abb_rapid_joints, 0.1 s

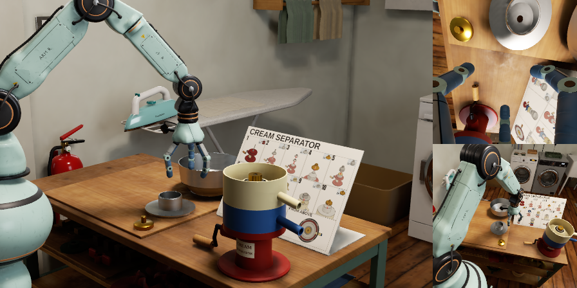R joints 26 34 101 3 40 -8, 456 -226 172, 1 -1 -100, 94 -34 1, 92, tips 0 -59 147, 44 26 147, -45 26 147. Torso joints 312. Base. Camera -715 -1511 721, 68 68 -26, 71 -71 0
MoveAbsJ [26.0,33.9,100.9,3.2,40.3,-8.3], vmax, fine, tool0;
g_MoveTo 92.1;
Set_thumb [0.0,-59.4,147.0];
Set_index [44.4,25.6,146.9];
Set_middle [-44.6,25.8,146.8];
Set_torso [312.0];
Set_base [0.0,0.0,0.0];

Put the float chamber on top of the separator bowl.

MoveAbsJ [21.2,36.1,103.0,3.2,35.8,-6.5], vmax, fine, tool0;
g_MoveTo 97.9;
Set_thumb [0.0,-58.1,147.0];
Set_index [50.2,28.7,146.7];
Set_middle [-50.4,29.2,146.6];
